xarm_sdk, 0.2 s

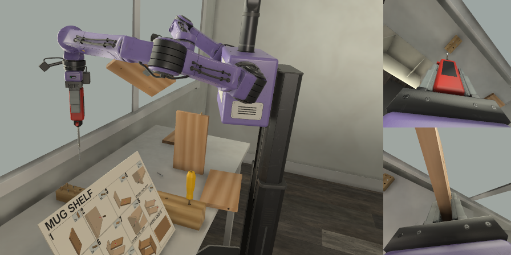R 435 -57 1227, 72 -35 -60, 10 -80 59, 22. L 620 241 1141, 0 0 -100, 25 -97 0, 46. Base. Camera 236 1234 1458, 0 -94 -34, -100 -3 7
right.set_servo_cartesian([434.9, -56.8, 1227.2, 135.6, -33.0, 35.0])
right.set_gripper_position(200)
left.set_servo_cartesian([619.6, 241.5, 1141.4, -179.9, 0.1, 14.5])
left.set_gripper_position(416)
base.move(0.0, 0.0, 0.0)

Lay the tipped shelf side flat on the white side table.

right.set_servo_cartesian([433.4, -56.6, 1228.8, 135.2, -33.3, 35.2])
right.set_gripper_position(0)
left.set_servo_cartesian([618.3, 241.5, 1143.1, -179.9, 0.0, 14.5])
left.set_gripper_position(326)
base.move(-9.6, 0.1, -0.8)
